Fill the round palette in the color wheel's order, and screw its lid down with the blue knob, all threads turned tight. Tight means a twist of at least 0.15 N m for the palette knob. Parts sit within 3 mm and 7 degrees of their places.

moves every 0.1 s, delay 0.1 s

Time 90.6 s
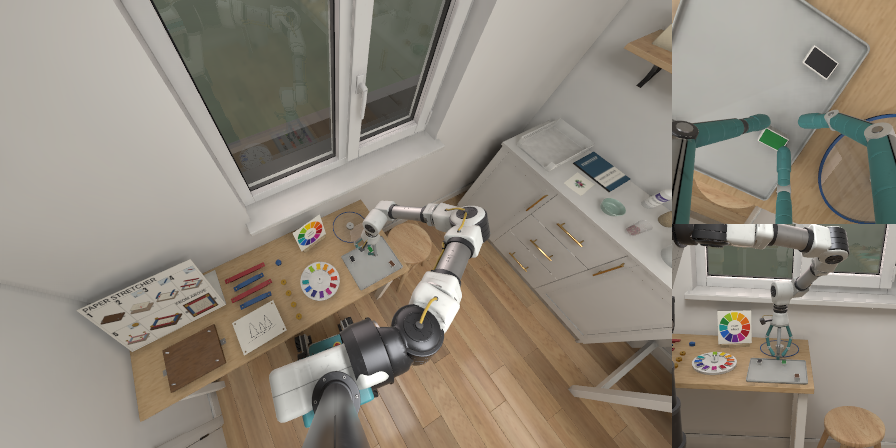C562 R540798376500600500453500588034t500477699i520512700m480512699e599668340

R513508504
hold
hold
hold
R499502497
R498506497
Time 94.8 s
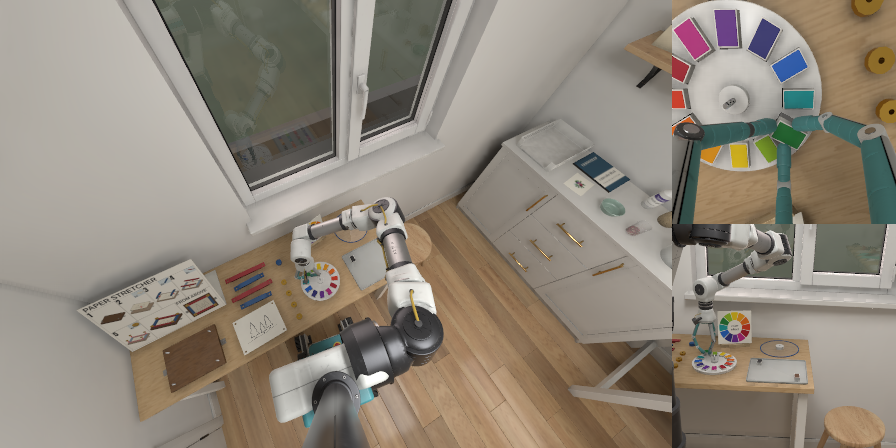C562 R466800344500600500407500538020t500485698i514508699m485509699e541681357

R499500499
R499502499
R498504498
R499505498
R499506499
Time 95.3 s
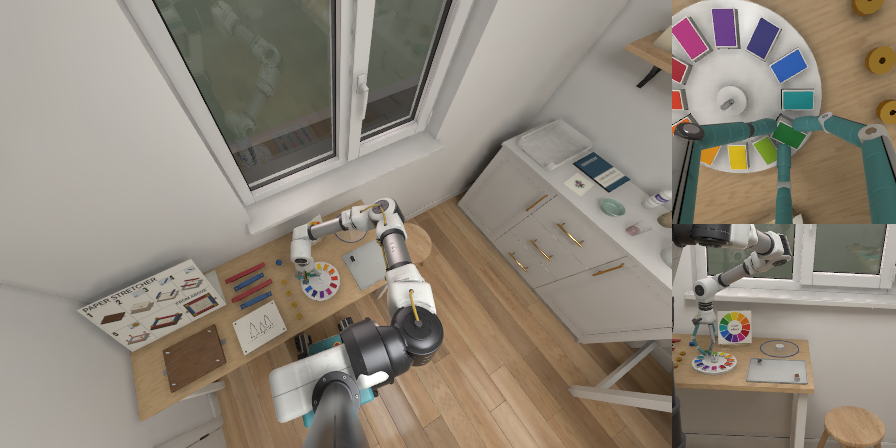C562 R465801344500600500407500538020t500485698i514508699m485509699e540682357

R500506499
R500505499
hold
hold
hold
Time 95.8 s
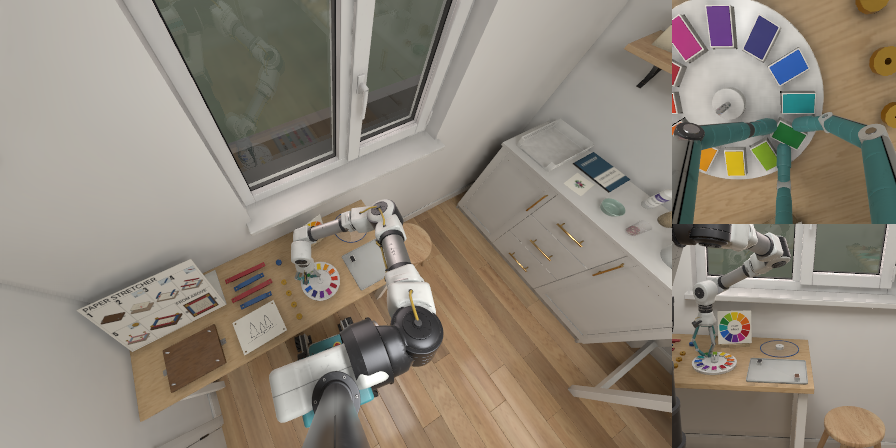C562 R465804344500600500408500538020t500485698i514508699m485509699e540683356

Rt500506499i487494496m513494496
Rt500502500i495498499m505498499
Rt500499500i501500500m499500500
Ri501501500m499501500
R499499499t500498500i501501500m499501500
Rt500498500i502501500m498501500
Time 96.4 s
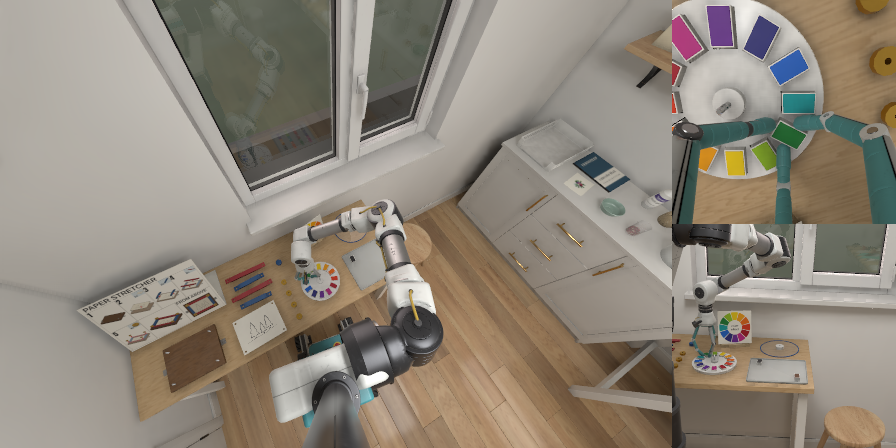C562 R465803344500600500408500538024t500483698i516509699m483510699e540683356

Rt500497500i502502500m498502500
hold
Rt500499500
hold
R500497500500501500500
R502489503500502500500
R507480508500504500500t500499500i501500500
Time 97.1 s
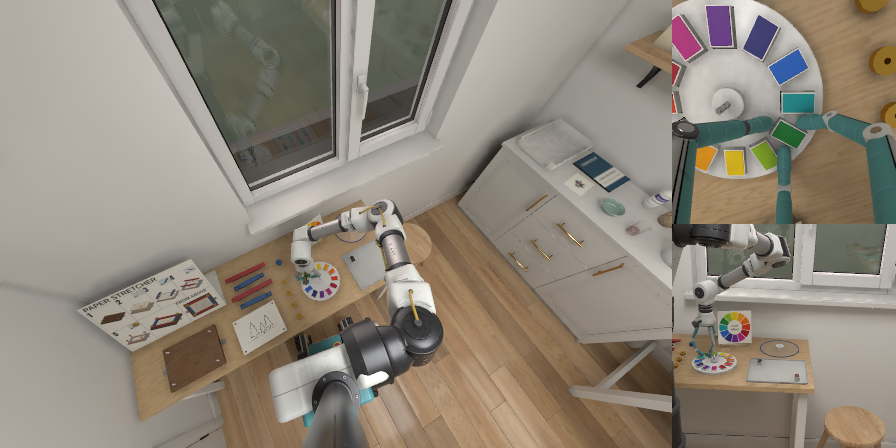C562 R466803344500600500408500539029t500480698i518511699m481511699e540682357

R515478518500508500500t500497501i502501500m499500500
R523483529500511500500e526484504
R529491536500514500500t500498501e530488502
R531496540500514500500t500499500e530492500
R531498539500515500500t500499500e530496498
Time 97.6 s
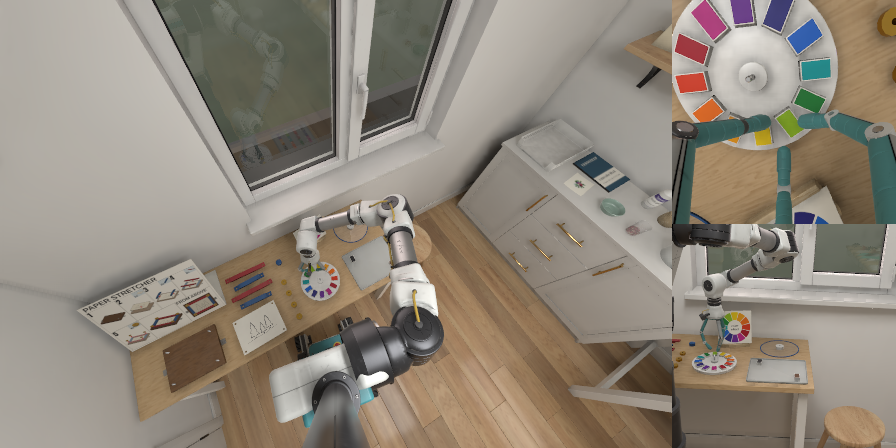C562 R474796355500600500414500551033t500477699i520512699m480511699e551676358

R531498540501515500500e528498497
R531499540501515500500
R531499540500514500500
R531499539500514500500
R531499539500514500500
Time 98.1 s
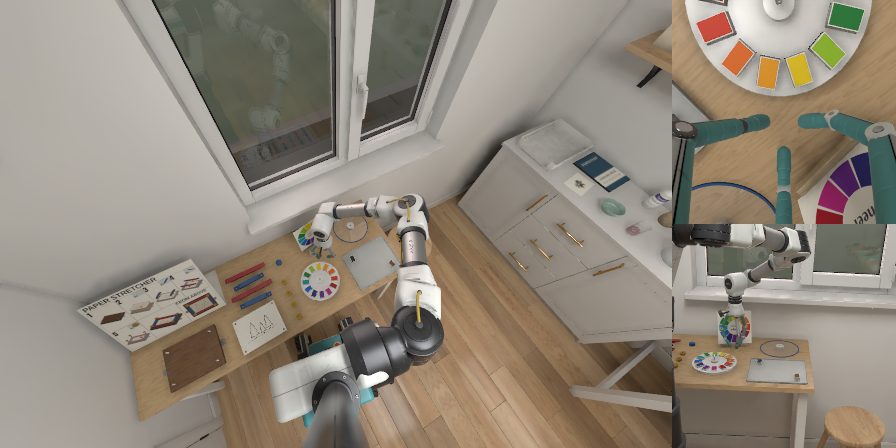C562 R488796373500600500428500569034t500477699i520512699m480511699e562676356

R531499539501515499500
R531499539501515499500
R531499539500515500500
R531499539500514500500
R531498540500514500500
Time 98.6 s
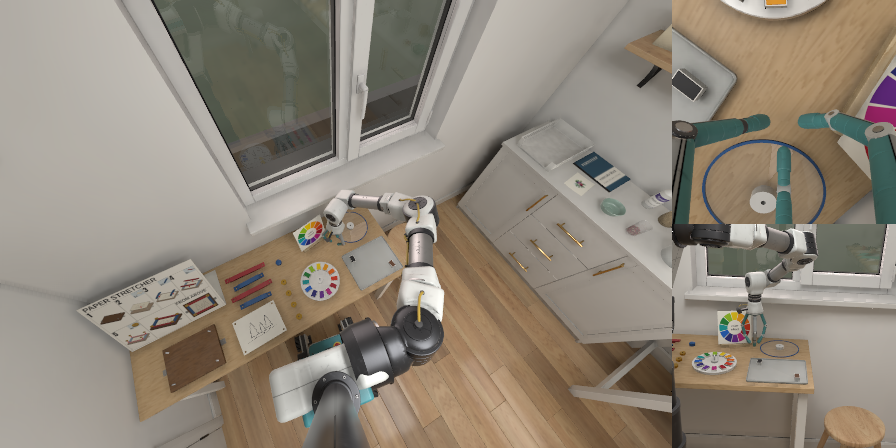C562 R501796391500600500445500583034t500477699i520512699m480511699e568676354

R531498540501514500500
R531499540501515500500
R530502537501514500500
R525506531501512500500
R518509523501509500500
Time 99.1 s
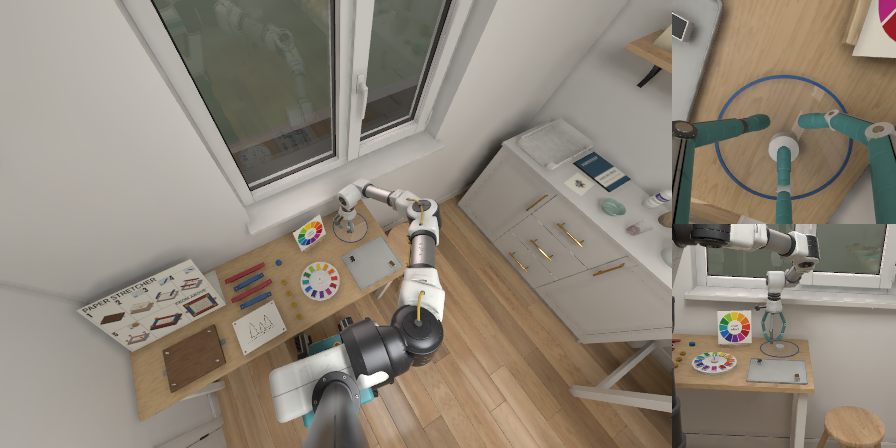C562 R515797408500600500464500593034t500477699i520512699m480511699e569679353

R510508512
hold
hold
hold
R498500498t500496500i503502500m497502500
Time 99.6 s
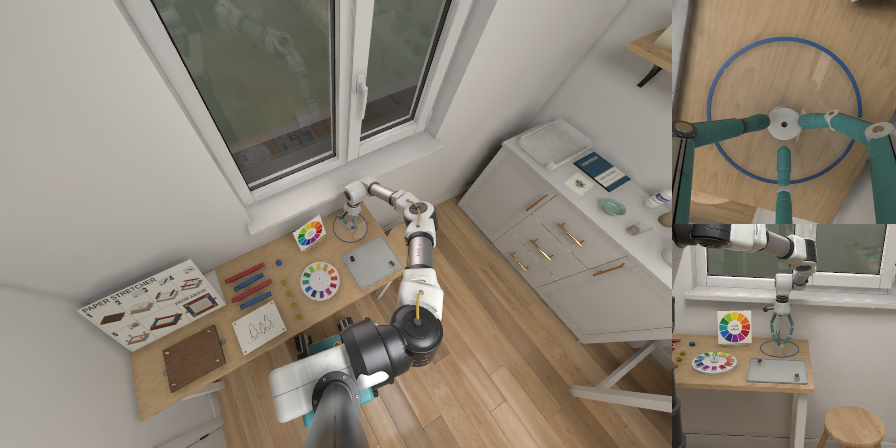C562 R518800413500600500470500595034t500477699i520512699m480511699e567681353

R498503498t500491500i508504500m492505500
R498507498
R499509499
R499511499
R499511498
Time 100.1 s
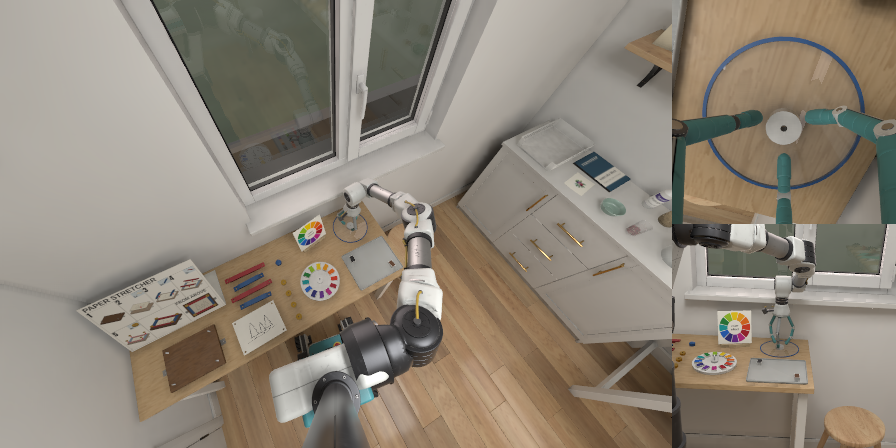C562 R518803413500600500470500595052t500468699i528516699m472516699e565683353

R499508498500501500500
R499503498
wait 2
Rt500502500i498499500m502499500
Rt500508500i493496500m507496500
Rt500511500i490495500m510494500
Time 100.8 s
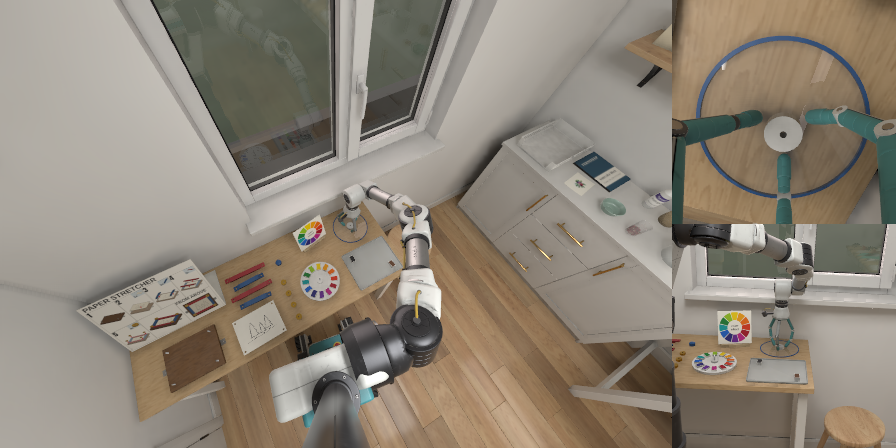C562 R518806413500600500470500596049t500469699i527515699m473516699e564685352

Rt500503499i496498499m504498499
Rt500509498i489494497m511493497
Rt500516494i480488492m521487492
R500496499t500521493i475486490m526484490
R500485498t500513496i484491494m517489494
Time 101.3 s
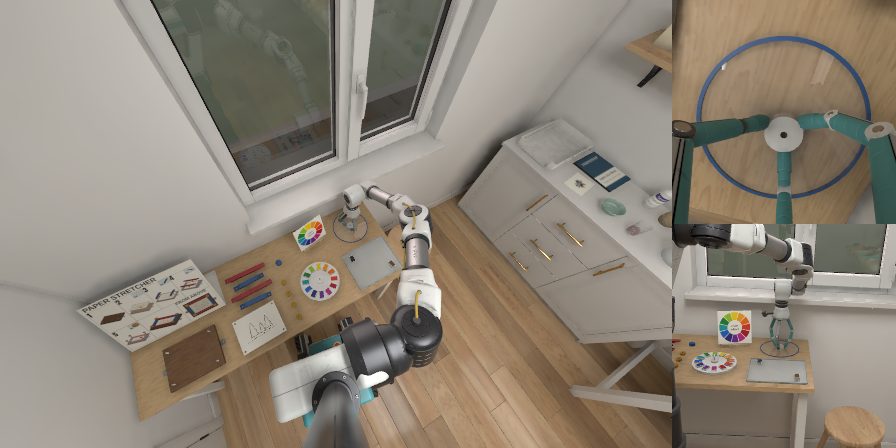C562 R518806413500600500470500596032t500478698i519511698m480512699e564685352

R499472495t500511497i484492495
R496463481e522472502
R492461465t500512497i483491494m519488493
R488472448t500515496i480489493m522486492
R485484439t500517495i477488492m524485491
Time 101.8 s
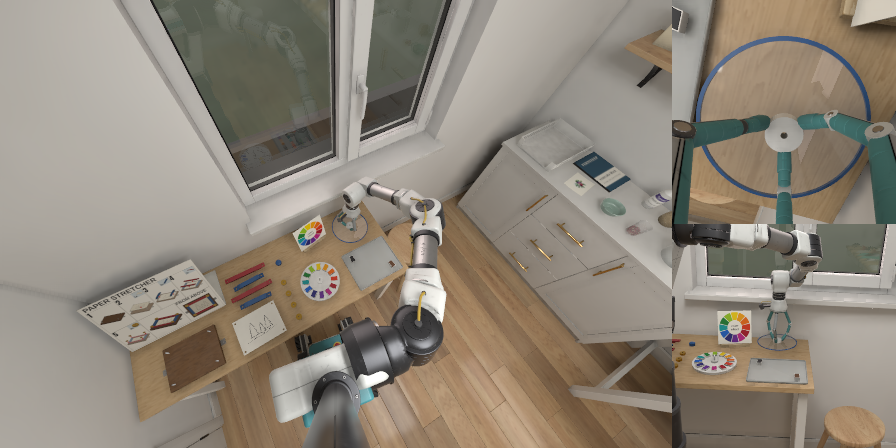C562 R516793403500600501470499596032t500478698i519511698m480512699e574674353

R480494435t500518495i476487491m526484490
R476498436
R470498438
R466498439
R463498440
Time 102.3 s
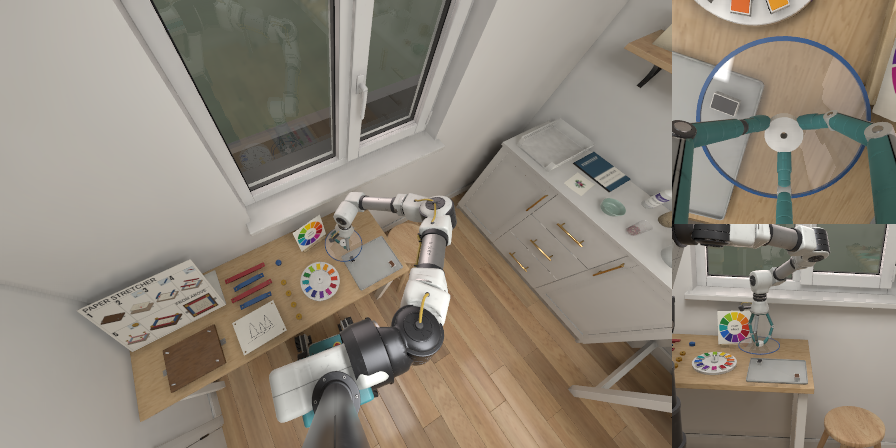C562 R505792376500600501471499596032t500478698i519510698m480512699e576672352

R462499441500500500500
R462499442
R462499443e471505508
R462499444
R464498446
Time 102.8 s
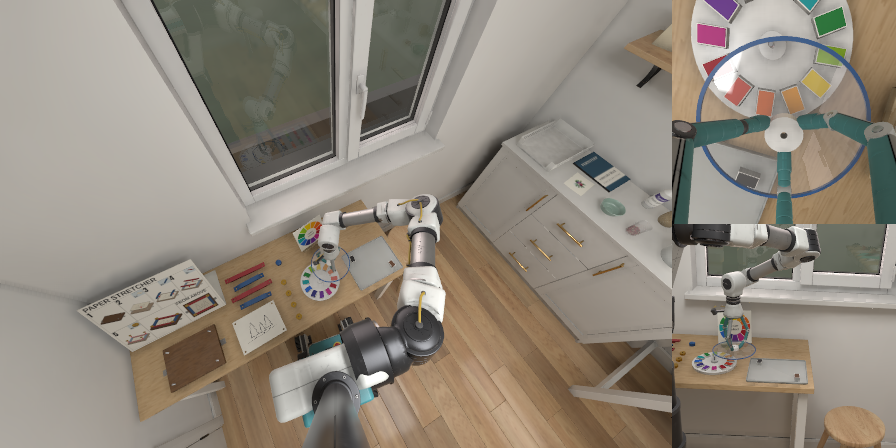C562 R489792352499600501471499596032t500478698i519510698m480512699e565674356

R470499454i476489491m526483489
R477499466
R487499480
hold
hold
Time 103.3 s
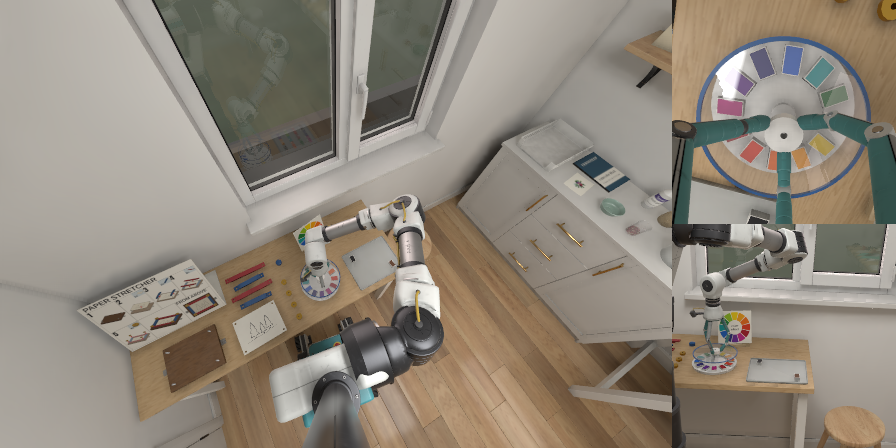C562 R480792339500600501471499596032t500478698i518511698m480512698e556677357

hold
hold
R499500499
R498501498
R498502497
R498503498
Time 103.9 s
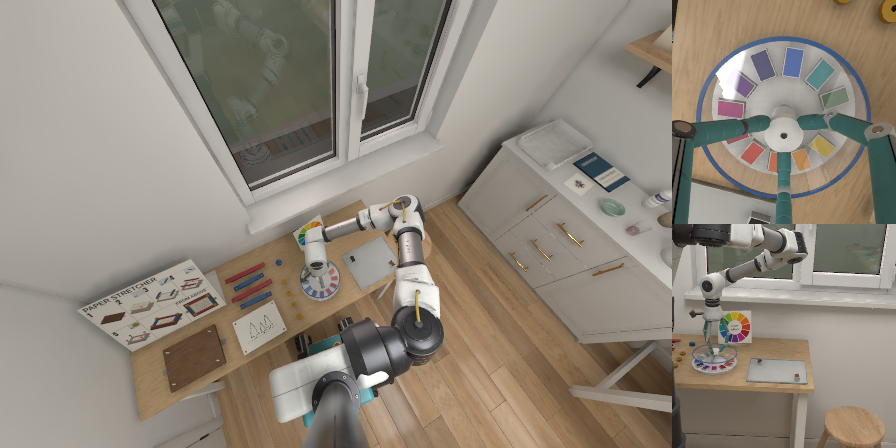C562 R480793338499600501471499596032t500478698i518511698m480512698e556678357

R499504498
R499505499
R499505499
R499505499
R500505499
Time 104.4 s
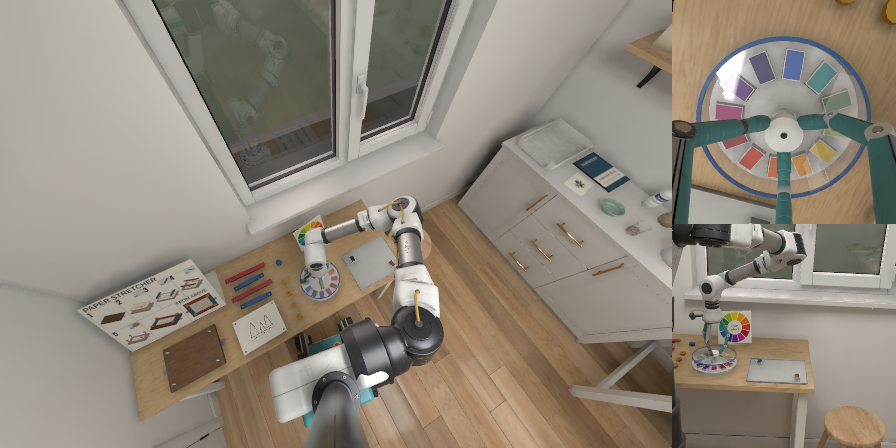C562 R480795338499600501471499596032t500478698i518511698m480512698e555679357

R500505499
R500505499
R499505499
R499505499
R499505499
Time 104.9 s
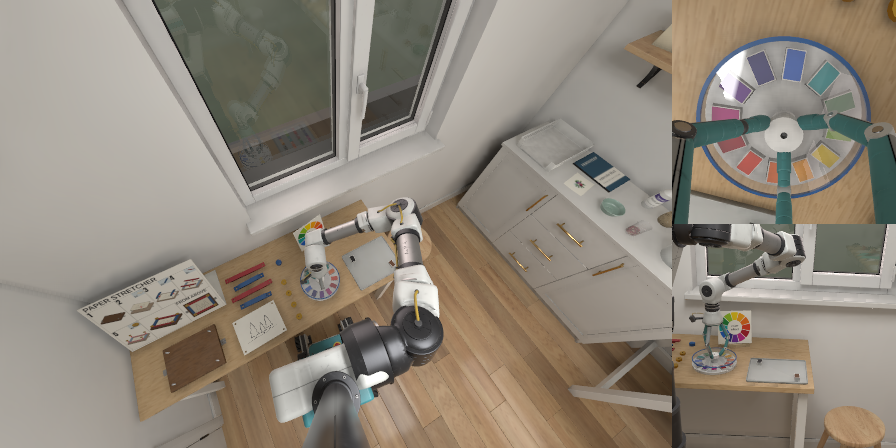C562 R480798338500600501470499596032t500478698i518511698m480512698e554681356

R500504499
R500504499
R500503499
R499502499
hold
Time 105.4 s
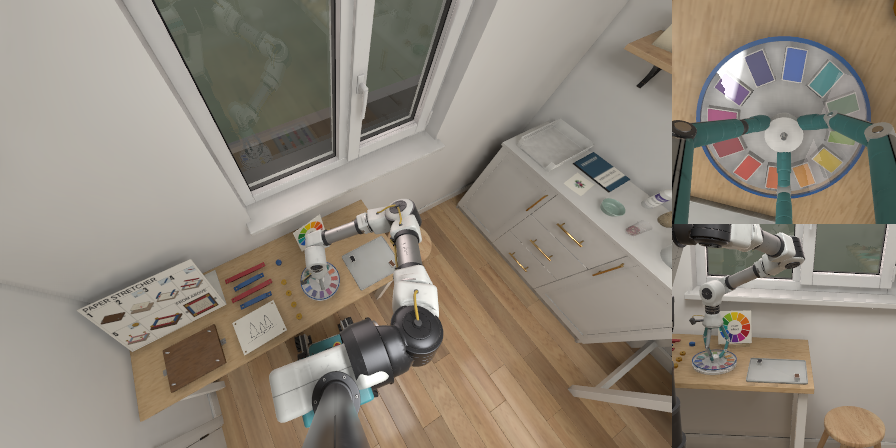C562 R480800338499600501470499596032t500478698i518511698m480512698e554682356

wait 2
Rt500509497i488494496m514491495
Rt500499500i500500501m500500501
Ri501500500m499500500
Rt500499500i501501500m499501500
Rt500499500i501501499m499501499
Rt500498500i501501500
Rm499500500
Rt500499500
R497496500t500499501i502501501m499500501
R491489502t500498501i503501501m499501501
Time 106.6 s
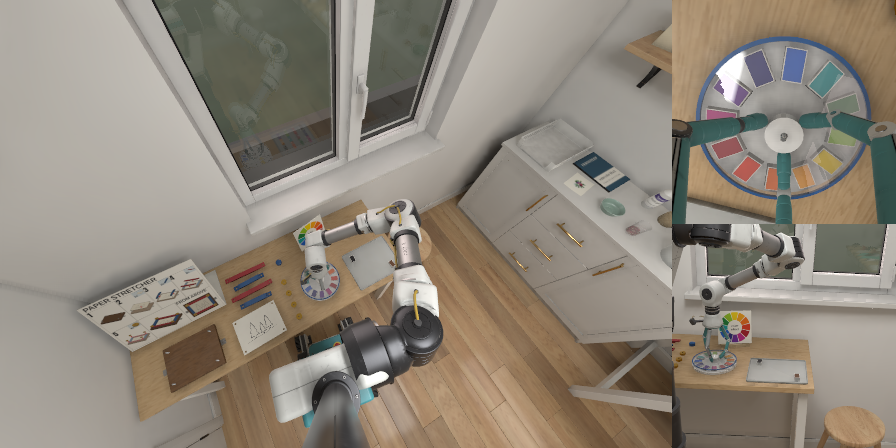C562 R480800338499600501471499596039t500474698i521513698m476513699e554682356

R479486507t500498501i503501501
R464488514i502501500
R452493519t500499500
R446497522
R444499522
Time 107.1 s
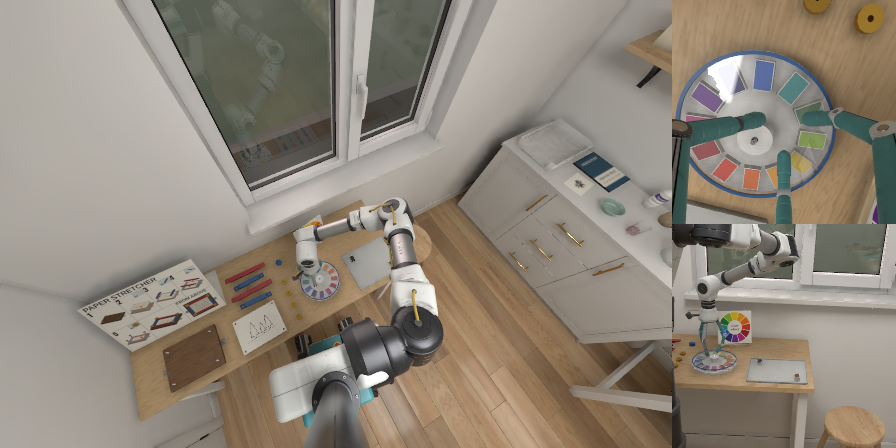C562 R467797344500600500471499596044t500472699i525514699m475514700e542682357

R444499522
R444499522
R444498522500500500500
R445500522
R447501521
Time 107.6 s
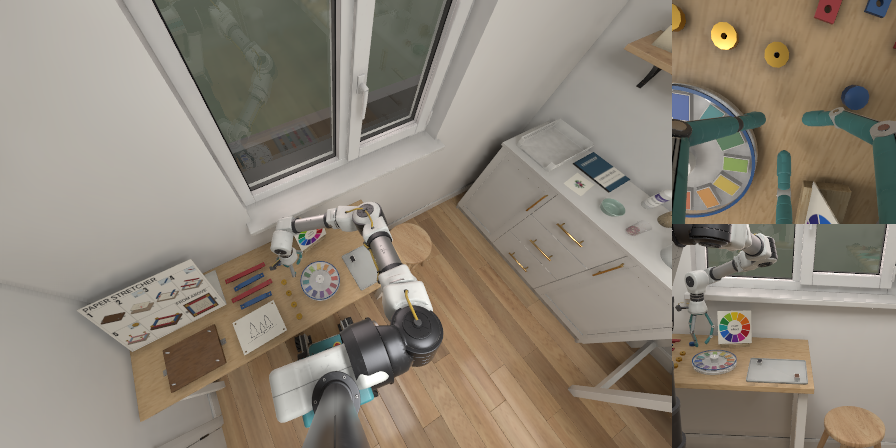C562 R443797354500600500471500596044t500472699i525514699m475514700e520685353

R456505518
R468509513
R481510507
hold
R497502500
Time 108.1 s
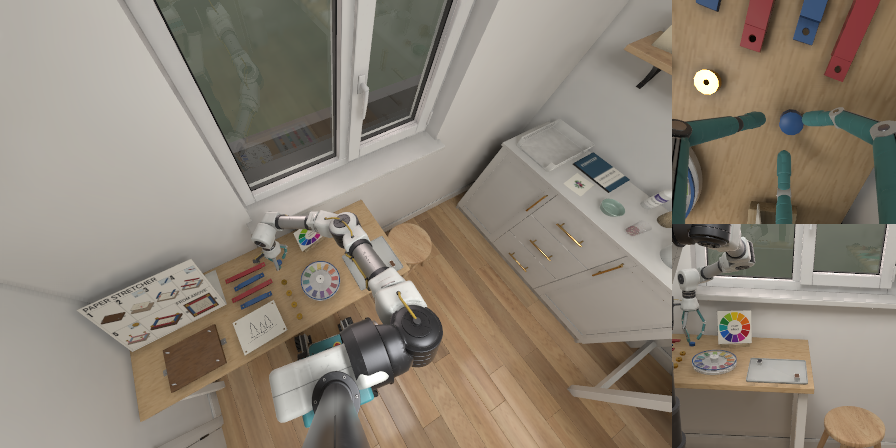C562 R428800360500600499470501596044t500472699i525514699m476514700e507689347

R500500499
hold
hold
R499501501t500502499i497498499m503498499
R499505503t500507499i491495498m509495498
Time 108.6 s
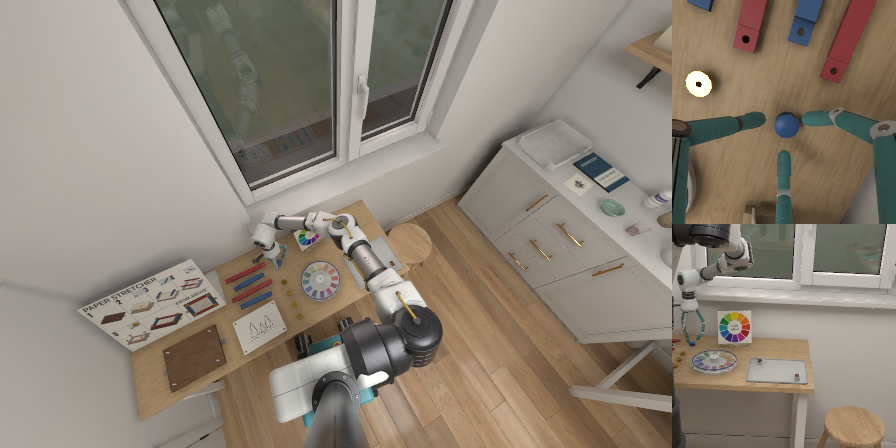C562 R428800361500600500470500596043t500472699i524514699m476514699e507689347

R499513502t500501500i498499500m503498499
R499518500t500498501i502502501m497501501
R500515499
Rm497502501
hold
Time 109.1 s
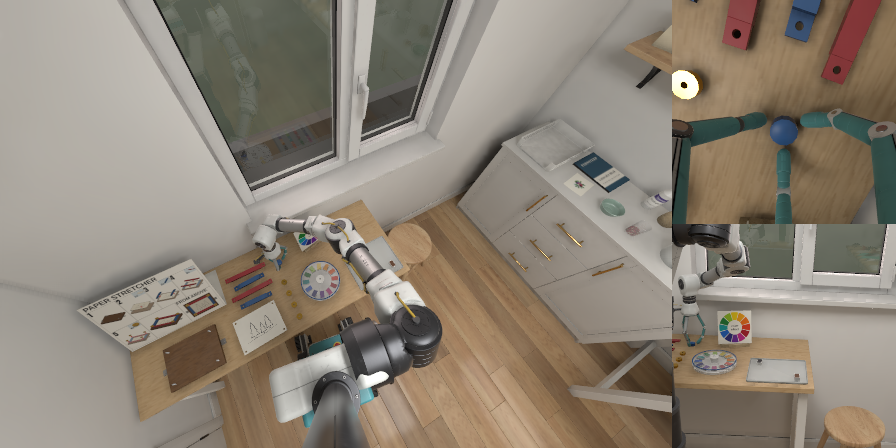C562 R427806362500600500471500596041t500473699i523514699m477513699e505693344

Ri501500500
hold
Rt500503500i498498500m502499500
Rt500508500i493496500m507496500
Rt500501500i499499500m502499500
Rt500505499i493496498m508495498
